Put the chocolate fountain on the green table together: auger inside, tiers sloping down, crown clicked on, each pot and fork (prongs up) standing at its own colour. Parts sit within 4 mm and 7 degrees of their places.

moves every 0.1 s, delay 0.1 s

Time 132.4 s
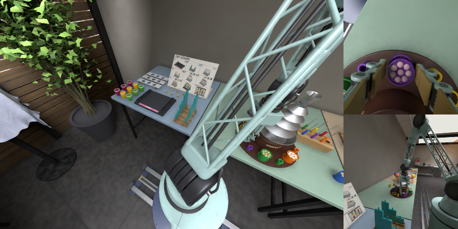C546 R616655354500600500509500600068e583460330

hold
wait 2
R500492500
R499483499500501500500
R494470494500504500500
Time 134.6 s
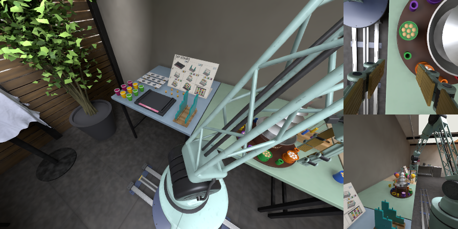C546 R653626306498600501560500580068e582452292

R555513488499510498500
R555514490499509498500
R555515491499509498500
R555516491499509498500
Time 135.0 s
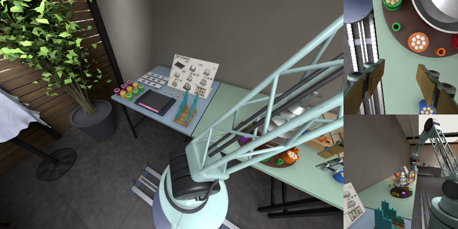C546 R675631301498600501571501571068e599461291

R555517491499509498500
R555518490499510497500
R554518491499510497500
R553519492500509497500
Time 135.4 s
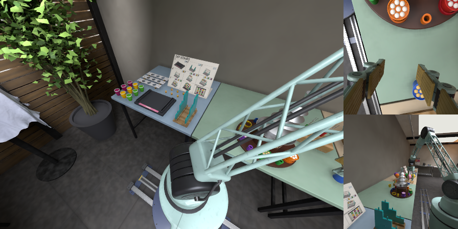C546 R695636298497600500579502562068e612470290

R549520492500509498500
R540522493500509497500
R529521495500507497500
R516518498500505497500
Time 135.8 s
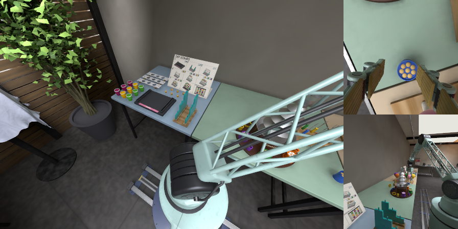C546 R714643295497600500586502551068e627482289

R507514499500503498500
R502508500
R501503500
hold
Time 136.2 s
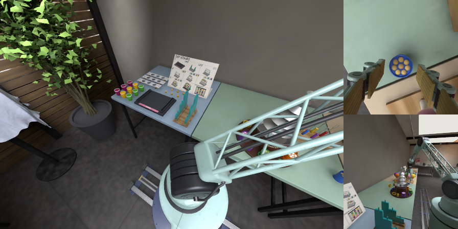C546 R719649294499600501589501546068e631487289

hold
R500506501
R499512501
R499519501
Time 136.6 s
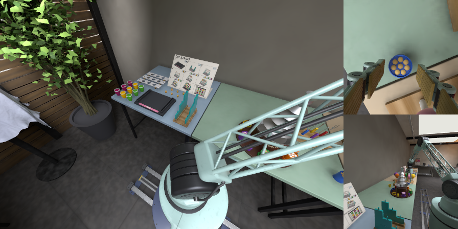C546 R719650294500600501589500546068e632487289

R500520500
R501517500
R500511500
hold
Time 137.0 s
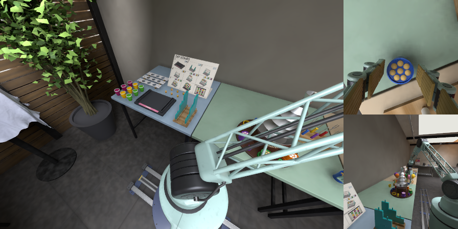C546 R719658295499600501589500546068e635491289

hold
hold
R500500500500500500480
hold
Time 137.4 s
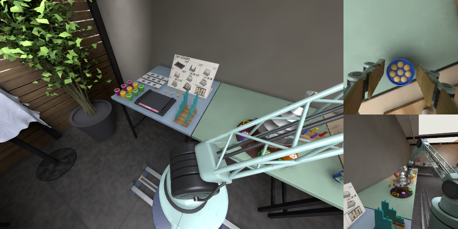C546 R719659295500600501589500546068e635491289

hold
hold
hold
hold
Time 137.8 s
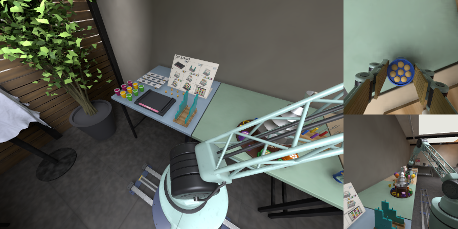C546 R719659295499600501589500546050e635491289

R500500500500500500497
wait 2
R500492501500502500500
R498483504500504500500
R491473515500509499500
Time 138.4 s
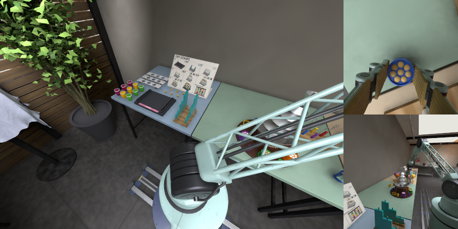C546 R718655295500600501590500544049e634489289

R484468527499513500500
R478467537499515500500
R476470542500515501500
R475473544500516501500
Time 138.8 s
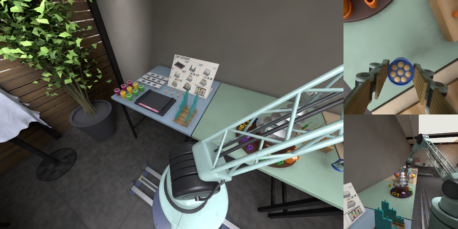C546 R710642309501600500597499525049e623479297

R475475546501516501500
R475476547501515501500
R475477548501515501500
R477480550501515502500
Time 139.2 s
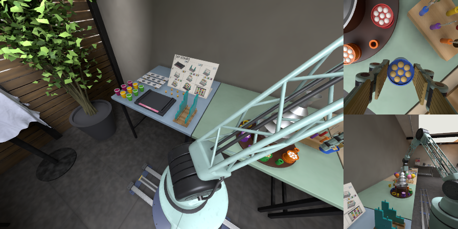C546 R701633326501600500600499505049e614473304

R480483552501514502500
R482489554501514501500
R483494555501514501500
R484500555501514501500
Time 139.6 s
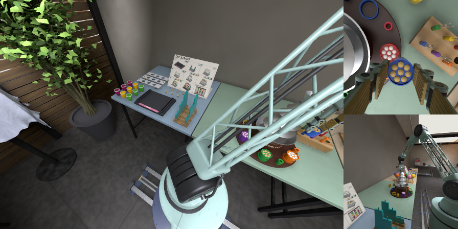C546 R693627347501600499599499484049e606469314

R483507554502513501500
R479515551502513501500
R474522546502513500500
R470530537501512500500
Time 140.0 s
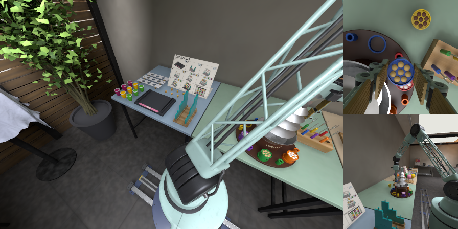C546 R685631369500600499593499464049e604471326

R467532528502511500500
R472531518502510500500
R478528510502508501500
R487522504501506501500
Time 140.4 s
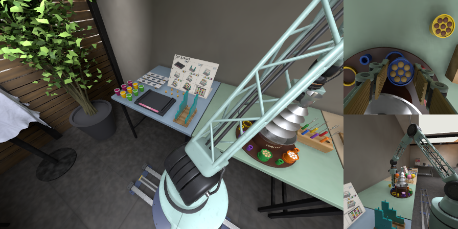C546 R673643380501600499587498450049e602474336

R494514501501504501500
R499506500
hold
hold
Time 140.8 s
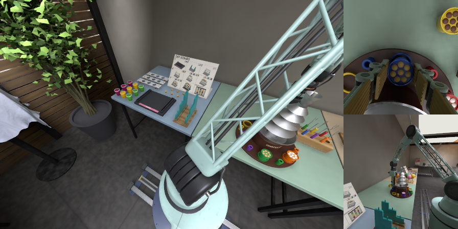C546 R670649380500600500584500446049e604476338

hold
R500505501
R500509501
R500512500
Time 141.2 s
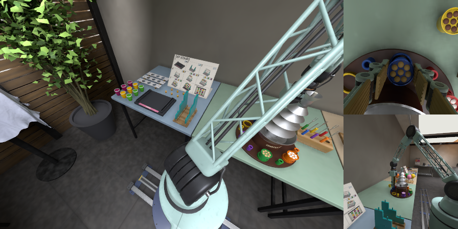C546 R670650381500600500584500446049e604476339

R500510500
R500509500
R500508500
hold
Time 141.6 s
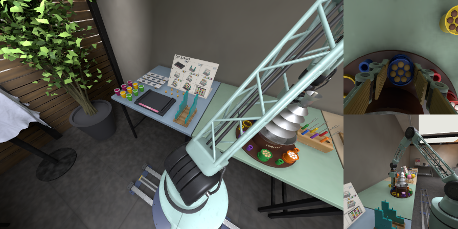C546 R670655381500600500584500446049e607479340

hold
R500500500
hold
R500500500500500500518
hold
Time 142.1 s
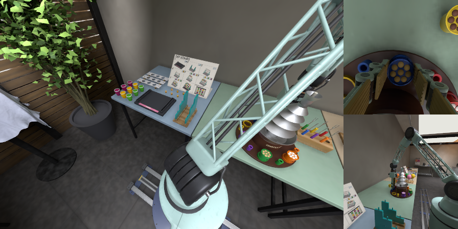C546 R670655381500600500584500446049e607479340

hold
hold
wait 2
R500493500
R501486500
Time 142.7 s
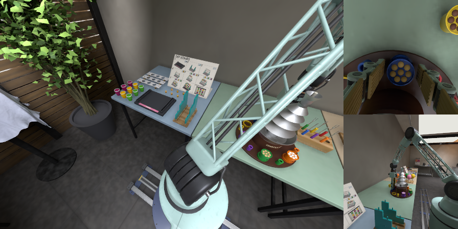C546 R670655381500600500584500446068e607479340

R505480501500496500500
R512479504500491500500
R524482508500486500500
R536486511500483500500
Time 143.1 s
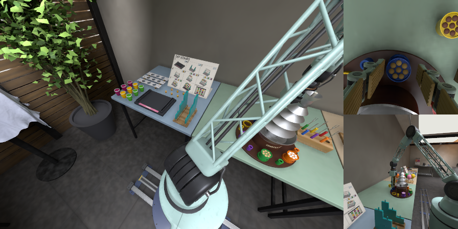C546 R673648381500600500587500451068e605477338

R546493514500482501500
R550497515500483500500
R549503514500484499500
R545507513501485499500
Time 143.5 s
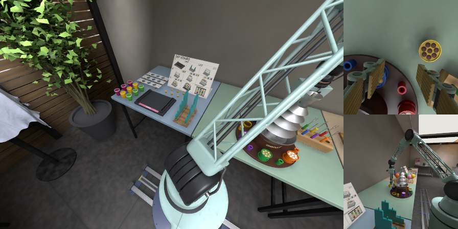C546 R692643387499600500597501477068e615487341

R535511510501487499500
R523513506501489498500
R511511503501492497500
R505508501501496498500
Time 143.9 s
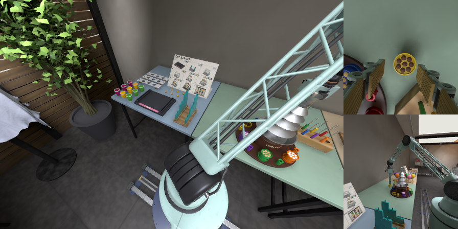C546 R704647391498600500600502494068e622494343

R501504500
R501502500500499499500
hold
hold
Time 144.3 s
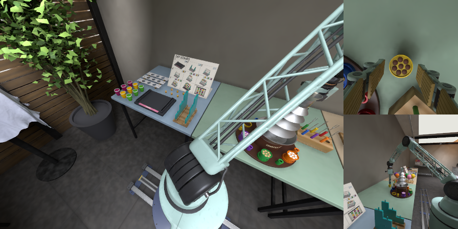C546 R706649391500600500600500498068e623495344

R500506501
R500512502
R500519501
R500520500
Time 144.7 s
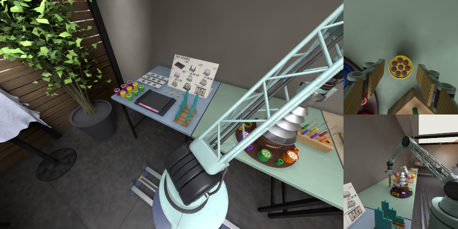C546 R705652392500600500600500498068e624497345

R501517500
R500511500
hold
R500501500
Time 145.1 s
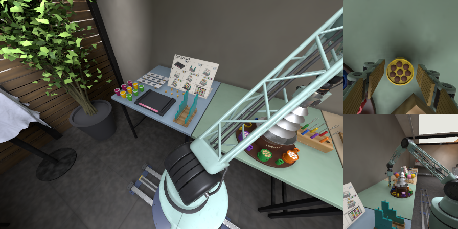C546 R706659391500600500600500498068e626500346

R500500500
R500501500500500500480
hold
R500500500
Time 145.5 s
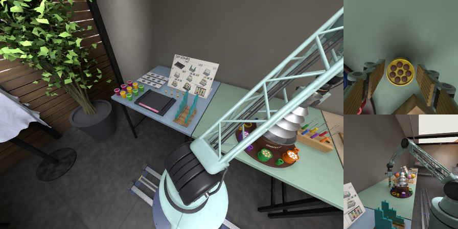C546 R706659392500600500600500498063e626500346

hold
hold
hold
R499492500
R497484501500498500500
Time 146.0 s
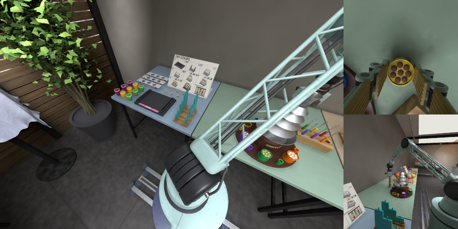C546 R706659391500600500600500498050e626499346

R487472504500495500500
R475466506500493500500
R464462508500492500500
R459466508500491500500
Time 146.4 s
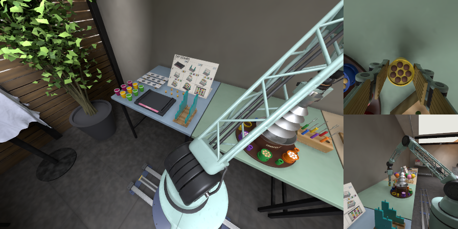C546 R699647393500600501600499506050e616489344

R455471507499491501500
R452475505499491501500
R450482501499491502500
R447488498500491502500
